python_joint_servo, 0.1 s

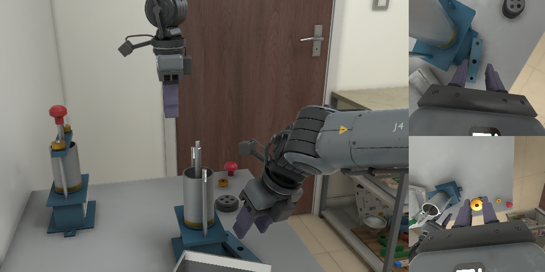R joints 87 36 -106 94 -72 -4 -29, 491 -200 253, 0 0 -100, -5 -100 0, 27. L joints 31 30 -77 95 -34 -40 -139, 371 6 71, 23 -38 -90, -94 -32 -11, 41. Torso joints 558. Camera 588 614 496, -19 -92 -35, -98 21 -1
right.servo_j([1.515, 0.623, -1.847, 1.645, -1.264, -0.067, -0.502])
right.gripper.move(0.027)
left.servo_j([0.542, 0.523, -1.352, 1.664, -0.588, -0.696, -2.419])
left.gripper.move(0.041)
torso.move(0.558)

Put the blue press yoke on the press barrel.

right.gripper.move(0.018)
left.servo_j([0.544, 0.511, -1.366, 1.602, -0.548, -0.654, -2.458])
